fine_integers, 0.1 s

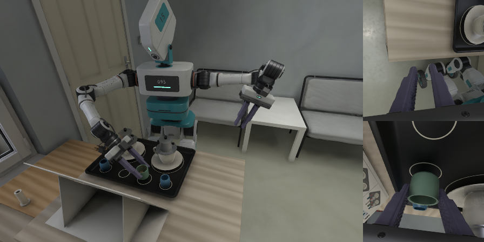R 584 10 833, 13 69 -71, -98 19 0, 53. L 401 427 1004, 0 -34 -94, 0 -94 34, 24. Base. Camera 1139 301 1438, -85 -16 -50, -17 98 -3
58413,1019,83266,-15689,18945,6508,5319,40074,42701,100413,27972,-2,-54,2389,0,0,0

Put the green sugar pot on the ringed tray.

58595,1510,82192,-15658,18937,6474,4318,40069,42689,100407,27966,-4,-52,2389,-9,-2,1
